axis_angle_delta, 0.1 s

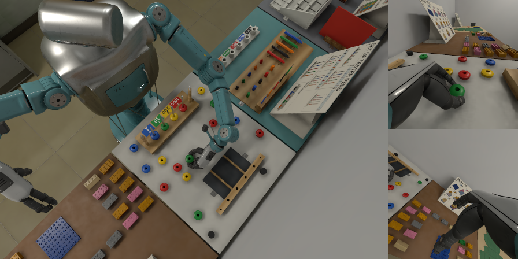R 393 -408 1218, 0 0 -100, 100 0 0, 96, tips 15 -12 123, 21 106 124, 4 106 125. L 558 -9 834, -52 -38 -76, -59 81 0, 20, tips 16 -21 124, 15 -69 125, 6 -44 73. Base. Camera 709 -135 1882, -22 21 -95, 68 73 1

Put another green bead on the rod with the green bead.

right position: 0.0 0.0 0.0
left position: 0.0 0.0 0.0; gripper: 0.4; thumb: 0.0 -1.1 -0.2; index: 0.1 0.9 -0.2; middle: 0.0 0.0 -0.3
base: 0.0 0.0 0.0
